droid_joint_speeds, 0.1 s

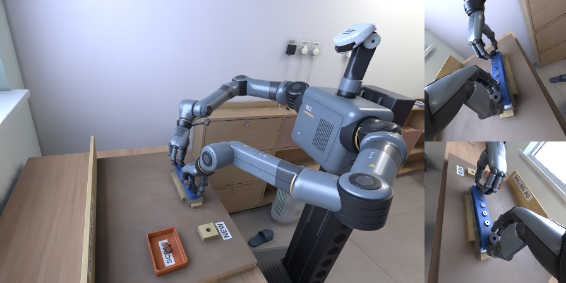R joints 60 68 -65 104 92 -46 -15, 598 -151 104, 0 0 -100, 50 87 0, 33, tips 16 22 124, 26 71 125, 6 71 125, -13 41 65. L joints 68 58 -74 109 80 -44 3, 564 36 103, -2 1 -100, -45 89 1, 32, tips 17 -23 123, 26 -72 125, 6 -71 125, -13 -41 65. Torso joints 692. Base. Camera 711 678 637, -25 -85 -46, -97 22 12

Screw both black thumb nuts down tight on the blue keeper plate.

[0.14, -0.56, 0.30, -1.03, 1.05, -1.23, -2.36, 0.66, 0.000, 0.000, 0.000, 0.000, 0.000, 0.000, 0.000, 0.000, 0.000, 0.000, 0.000, 0.000, -0.53, -0.26, 0.31, 0.27, -1.76, -0.89, 2.48, 0.66, 0.000, 0.000, 0.000, 0.000, 0.000, 0.000, 0.000, 0.000, 0.000, 0.000, 0.000, 0.000, 0.003, 0.000, 0.000, 0.00]
